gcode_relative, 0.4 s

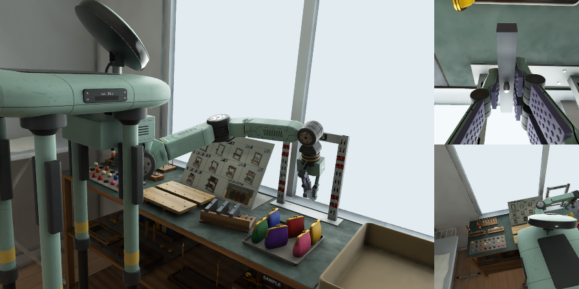R 658 -470 928, 34 0 -94, -1 100 0, 13. Base. Camera -483 -876 1354, 78 58 -23, 61 -79 6

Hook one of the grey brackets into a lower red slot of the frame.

G91 G1 X5.2 Y-5.2 Z-3.4 A0.0 B0.0 C0.0 S0.1
